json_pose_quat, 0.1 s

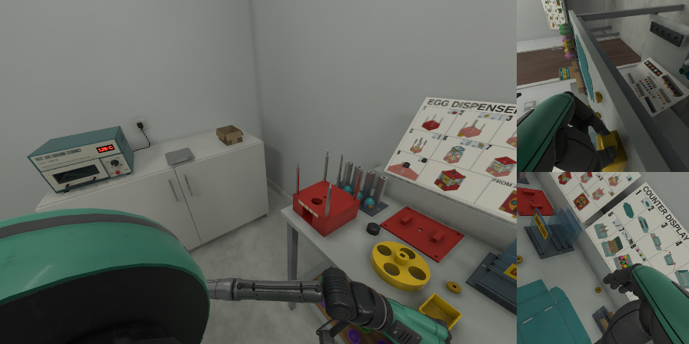R 458 -437 1085, 0 1 -100, 97 25 0, 96, tips 15 -12 123, 21 106 124, 4 106 125, -13 107 122, -28 104 102. L 441 -31 828, 80 -23 -56, 27 96 -1, 4, tips 16 -32 124, 17 -58 126, 6 -44 64, -10 -41 57, -21 -40 52. Base. Head 45 26. Camera 120 65 1322, 57 64 -51, 71 -70 -9
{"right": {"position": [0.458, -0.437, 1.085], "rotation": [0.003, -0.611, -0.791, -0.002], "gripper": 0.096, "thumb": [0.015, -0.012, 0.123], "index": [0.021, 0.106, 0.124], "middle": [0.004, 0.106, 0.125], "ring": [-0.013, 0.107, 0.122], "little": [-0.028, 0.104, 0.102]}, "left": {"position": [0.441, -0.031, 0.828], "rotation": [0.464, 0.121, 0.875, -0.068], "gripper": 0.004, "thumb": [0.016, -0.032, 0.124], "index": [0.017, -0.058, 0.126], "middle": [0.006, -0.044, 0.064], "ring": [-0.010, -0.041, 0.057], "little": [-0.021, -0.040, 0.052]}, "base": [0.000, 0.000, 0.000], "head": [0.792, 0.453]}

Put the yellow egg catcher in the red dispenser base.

{"left": {"position": [0.441, -0.032, 0.828], "rotation": [0.465, 0.120, 0.875, -0.066], "gripper": 0.000, "thumb": [0.018, -0.058, 0.113], "index": [0.021, -0.032, 0.113], "middle": [0.006, -0.045, 0.063], "ring": [-0.010, -0.042, 0.057], "little": [-0.021, -0.041, 0.051]}}
